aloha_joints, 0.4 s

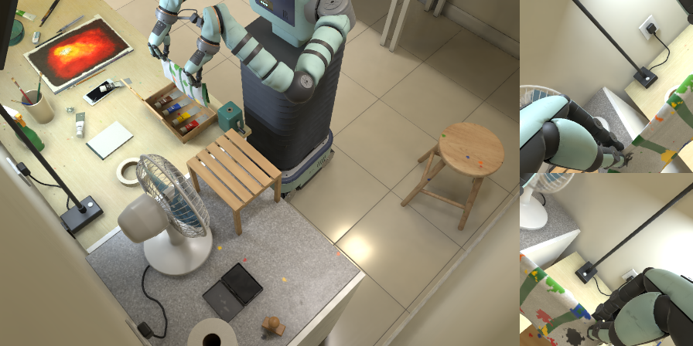R joints 126 52 -101 103 107 -77 101, 520 -69 1166, 0 0 -100, 100 0 0, 0, tips 13 32 105, 19 41 105, 3 39 106. L joints 81 38 -37 103 106 -140 115, 520 83 1166, -1 0 -100, -100 0 1, 0, tips 12 -32 106, 18 -41 105, 4 -39 106. Torso joints 280. Base. Camera 1031 848 2171, -36 -36 -86, -69 72 -1
[1.411, 0.666, -0.647, 1.799, 1.854, -2.448, 2.014, 0.00, 0.012, -0.032, 0.106, 0.018, -0.041, 0.105, 0.004, -0.039, 0.106, 2.205, 0.907, -1.758, 1.792, 1.871, -1.340, 1.767, 0.00, 0.013, 0.032, 0.105, 0.019, 0.041, 0.105, 0.003, 0.039, 0.106, 0.280, 0.000, 0.000, 0.000]

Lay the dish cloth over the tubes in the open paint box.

[1.403, 0.669, -0.640, 1.800, 1.850, -2.446, 2.005, 0.00, 0.016, -0.065, 0.090, 0.015, -0.022, 0.095, 0.004, -0.029, 0.100, 2.205, 0.897, -1.758, 1.783, 1.874, -1.342, 1.767, 0.00, 0.016, 0.062, 0.090, 0.015, 0.023, 0.095, 0.004, 0.028, 0.099, 0.280, -0.032, -0.082, -0.036]
